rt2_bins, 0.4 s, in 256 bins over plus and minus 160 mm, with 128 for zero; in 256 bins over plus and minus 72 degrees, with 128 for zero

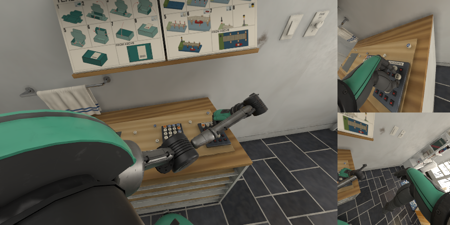R 482 -72 1281, 0 0 -100, 100 0 0, 96, tips 15 -12 123, 21 106 124, 4 106 125, -13 107 122, -28 104 102. L 591 182 804, 2 1 -100, 3 -100 -1, 11, tips 15 -29 124, 15 -65 125, 6 -45 64, -10 -42 58, -22 -41 52. Base. Head 43 34. Camera 130 61 1283, 51 56 -65, 67 -73 -10

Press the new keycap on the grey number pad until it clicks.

0 128 128 128 128 128 128 0 128 128 128 128 128 128 128 128 128 128 128 128 128 128 128 127 117 133 119 128 128 223 128 129 128 128 128 128 128 129 132 128 130 133 129 130 131 128 128 128 128 128
